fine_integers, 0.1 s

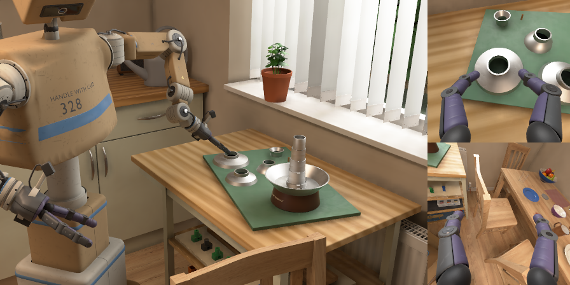R 358 -422 261, 82 28 -50, 46 -84 28, 126, tips 0 -74 146, 0 74 147. L 335 527 81, 54 51 -67, 69 -73 0, 72, tips 0 45 146, 0 -44 146. Base. Camera 857 -1149 776, -29 89 -36, 95 32 1
35821,-42250,26139,-25719,-8885,-15669,12610,0,-7438,14612,0,7363,14674,33501,52671,8065,-24386,-9712,-10842,7159,0,4454,14563,0,-4366,14646,0,0,0

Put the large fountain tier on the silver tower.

35851,-42218,26146,-25715,-8892,-15680,12610,0,-7436,14613,0,7360,14675,34851,53965,6342,-24420,-9674,-10842,7188,0,4468,14548,0,-4389,14625,3,-12,-4
